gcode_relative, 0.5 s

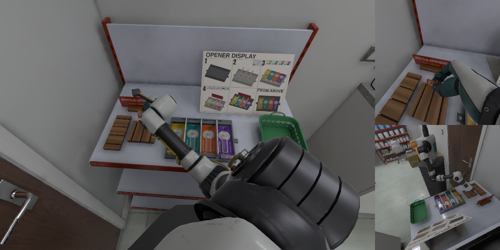R 554 -312 960, 45 38 -81, 62 -79 -2, 0, tips 15 40 124, 23 54 125, 6 53 125, -10 43 56, -22 41 51. Base. Head -46 51. Camera 39 -53 1543, 43 -46 -78, -72 -69 0

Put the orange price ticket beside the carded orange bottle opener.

G91 G1 X3.5 Y-3.0 Z-3.8 A0.2 B0.1 C0.0 S0.0
M100 (base) 37.7 -43.6 -11.6
